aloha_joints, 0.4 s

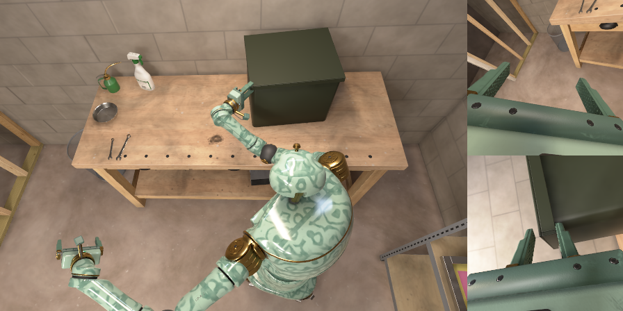R joints 63 -11 -14 75 42 128 -88, 578 -294 344, 12 -99 -2, 0 2 -100, 35. L joints 53 94 -29 80 -93 60 -76, 516 642 320, 84 0 -54, -38 -71 -59, 110. Torso joints 328. Camera -69 326 1327, 39 -29 -87, -68 -73 -6
[0.921, 1.643, -0.506, 1.398, -1.615, 1.041, -1.332, 1.00, 1.104, -0.200, -0.247, 1.314, 0.739, 2.234, -1.539, 0.32, 0.328]

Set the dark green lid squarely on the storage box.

[0.921, 1.643, -0.507, 1.398, -1.615, 1.041, -1.333, 1.00, 1.093, -0.205, -0.250, 1.312, 0.731, 2.238, -1.530, 0.32, 0.328]
